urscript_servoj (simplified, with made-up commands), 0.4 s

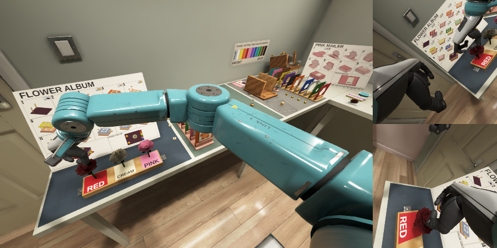R joints 102 -1 -87 74 69 -60 32, 559 142 102, 0 0 -100, 67 74 0, 8, tips 17 32 103, 18 64 107, 6 44 74. L joints 126 78 -95 120 84 -71 31, 497 328 202, 0 0 -100, -97 22 0, 24, tips 16 -19 106, 17 -74 108, 6 -43 74. Torso joints 198. Base. Head -28 40. Camera 189 -41 460, 68 -36 -64, -47 -88 0
right: servoj([1.7725, -0.0190, -1.5247, 1.2925, 1.2046, -1.0412, 0.5624])
right: rq_move(235)
right: set_thumb([0.017, 0.032, 0.103])
right: set_index([0.018, 0.064, 0.107])
right: set_middle([0.006, 0.044, 0.074])
left: servoj([2.2015, 1.3696, -1.6510, 2.1006, 1.4701, -1.2380, 0.5471])
left: rq_move(191)
left: set_thumb([0.016, -0.019, 0.106])
left: set_index([0.017, -0.074, 0.108])
left: set_middle([0.006, -0.043, 0.074])
set_torso([0.198])
set_base([0.000, 0.000, 0.0000])
set_head([-0.4891, 0.6985])

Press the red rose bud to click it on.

right: servoj([1.7697, -0.0193, -1.5387, 1.2904, 1.2012, -1.0302, 0.5664])
right: rq_move(226)
right: set_thumb([0.018, 0.028, 0.107])
left: servoj([2.2032, 1.3676, -1.6494, 2.0944, 1.4737, -1.2395, 0.5429])
left: rq_move(190)
left: set_thumb([0.016, -0.019, 0.107])
set_torso([0.196])
set_base([0.000, 0.000, 0.0002])
